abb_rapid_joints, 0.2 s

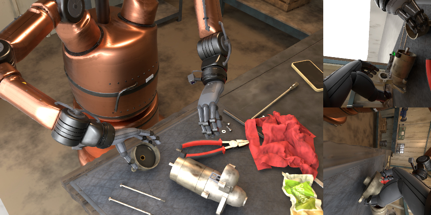R joints 64 72 73 83 142 -52 58, 565 -254 36, 60 22 -77, -26 96 7, 74, tips 9 7 106, 15 87 104, 2 101 104, -12 96 99. L joints -20 57 -5 77 -67 -16 8, 672 -105 135, 60 -11 -79, -31 88 -35, 58, tips 12 -4 104, 17 -75 105, 4 -75 105, -10 -75 102. Torso joints 24. Camera 1033 -566 750, -56 46 -69, 63 78 0
T_ROB_R: MoveAbsJ [63.6,72.0,72.7,82.8,142.5,-52.1,57.9], vmax, fine, tool0;
T_ROB_R: g_MoveTo 73.9;
T_ROB_R: Set_thumb [9.1,7.2,105.6];
T_ROB_R: Set_index [14.7,86.8,104.0];
T_ROB_R: Set_middle [2.0,100.6,103.7];
T_ROB_R: Set_ring [-11.7,95.7,99.3];
T_ROB_L: MoveAbsJ [-20.1,57.1,-4.9,76.9,-67.3,-16.2,8.2], vmax, fine, tool0;
T_ROB_L: g_MoveTo 58.5;
T_ROB_L: Set_thumb [12.0,-3.5,104.0];
T_ROB_L: Set_index [17.4,-74.6,105.4];
T_ROB_L: Set_middle [3.7,-74.7,105.5];
T_ROB_L: Set_ring [-10.4,-74.7,102.3];
Set_torso [23.7];

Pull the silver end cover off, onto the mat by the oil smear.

T_ROB_R: MoveAbsJ [65.7,71.3,73.0,85.4,142.6,-51.7,57.9], vmax, fine, tool0;
T_ROB_R: g_MoveTo 59.3;
T_ROB_R: Set_thumb [13.6,29.6,103.5];
T_ROB_R: Set_index [15.7,68.5,106.7];
T_ROB_R: Set_middle [1.9,100.5,103.7];
T_ROB_R: Set_ring [-11.3,95.1,99.3];
T_ROB_L: MoveAbsJ [-20.2,57.1,-4.9,77.0,-67.2,-16.2,8.2], vmax, fine, tool0;
T_ROB_L: g_MoveTo 58.7;
T_ROB_L: Set_thumb [11.8,-3.4,104.0];
T_ROB_L: Set_index [17.5,-74.3,105.4];
T_ROB_L: Set_middle [3.7,-74.6,105.5];
T_ROB_L: Set_ring [-10.3,-74.3,102.3];
